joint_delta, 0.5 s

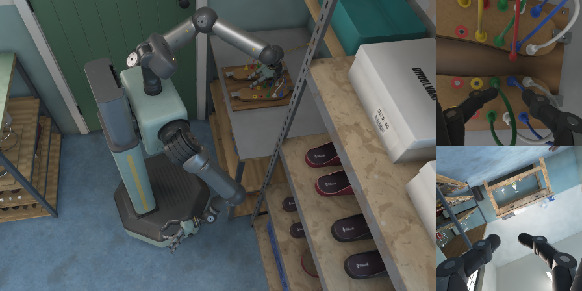R joints 37 29 -136 69 -70 41 -126, -78 -311 411, -99 9 -7, -11 -95 30, 22, tips 0 -21 145, 23 103 129, 0 19 147, -23 103 129. L joints 132 -10 -130 70 -74 37 -32, 625 30 882, 24 27 -93, 96 -22 18, 30, tips 0 25 145, 23 -98 133, 0 -22 147, -23 -102 129. Torso joints 480. Base. Camera -141 -899 2089, 26 47 -84, 90 -42 4

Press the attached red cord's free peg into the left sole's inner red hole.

Rt500500500i500500500m500500500r500500500 L480474429389502644330500t500500501i500496496m500500500r500500500 B500500500
